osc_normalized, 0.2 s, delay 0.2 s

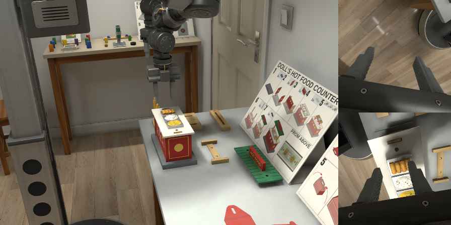R 366 -65 186, 0 -1 -100, 100 -6 0, 45. L 418 330 241, 0 0 -100, -83 -56 0, 68. Base. Camera 92 -1252 691, 21 88 -42, 97 -25 -4

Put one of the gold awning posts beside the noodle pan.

[-0.015, 0.227, -0.081, -0.005, 0.000, -0.014, 0.18, 0.000, 0.000, 0.000, 0.000, 0.000, 0.000, -0.24, 0.000, 0.000, 0.000]
